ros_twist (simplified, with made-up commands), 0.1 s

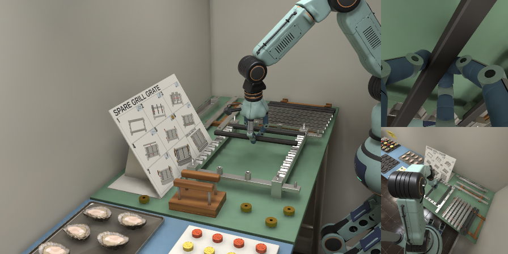R 422 100 78, -5 -15 -99, -28 -95 16, 8, tips 0 -23 146, 6 4 146, -4 4 147. Base. Camera 424 1450 664, 15 -91 -38, -99 -15 -4

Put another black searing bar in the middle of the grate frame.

twist: {linear: {x: 0.000, y: -0.002, z: -0.015}, angular: {x: -0.20, y: 0.06, z: -0.04}}
gripper: {position: 0.019}
thumb: {thumb_x: 0.000, thumb_y: 0.000, thumb_z: 0.000}
index: {index_x: 0.000, index_y: 0.000, index_z: 0.000}
middle: {middle_x: 0.000, middle_y: 0.000, middle_z: 0.000}
cmd_vel: {linear: {x: 0.000, y: 0.000}, angular: {z: 0.00}}
